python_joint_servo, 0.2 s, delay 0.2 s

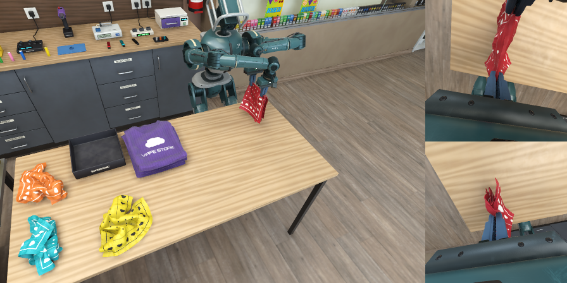R joints 112 -1 -102 68 -60 90 67, 452 64 228, -10 -1 -99, 0 -100 1, 3. L joints 114 30 -91 124 107 -88 93, 329 66 227, 11 0 -99, -1 -100 0, 4. Torso joints 352. Base. Camera 1435 -786 1102, -61 34 -72, 43 90 6
right.servo_j([1.957, -0.023, -1.774, 1.194, -1.045, 1.579, 1.170])
right.gripper.move(0.003)
left.servo_j([1.986, 0.522, -1.589, 2.167, 1.861, -1.537, 1.629])
left.gripper.move(0.004)
torso.move(0.352)
base.move(0.000, 0.000, 0.000)

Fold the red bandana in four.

right.servo_j([1.939, -0.055, -1.781, 1.168, -1.055, 1.562, 1.174])
right.gripper.move(0.000)
left.servo_j([1.967, 0.560, -1.605, 2.199, 1.834, -1.528, 1.622])
left.gripper.move(0.006)
